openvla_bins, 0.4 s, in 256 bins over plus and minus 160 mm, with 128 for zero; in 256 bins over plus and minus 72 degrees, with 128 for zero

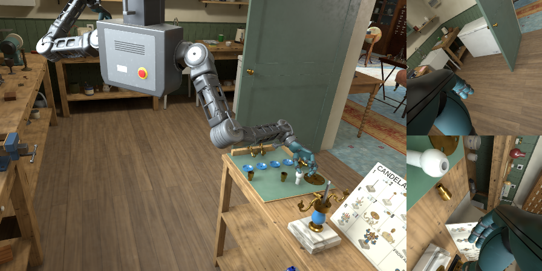R 437 157 1299, -11 79 -60, 98 20 9, 32, tips 15 24 124, 24 70 125, 6 71 125, -10 40 66. L -559 -607 1732, -6 89 46, -44 39 -81, 96, tips 15 12 123, 21 -106 124, 4 -106 125, -13 -107 122. Base. Camera 861, 6 -89 -46

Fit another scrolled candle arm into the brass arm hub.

109 103 196 160 99 151 85 128 128 128 128 128 128 128 128 128 128 128 128 128 128 128 128 128 128 255 128 128 128 128 128 128 128 128 128 128 128 128 128 128 128
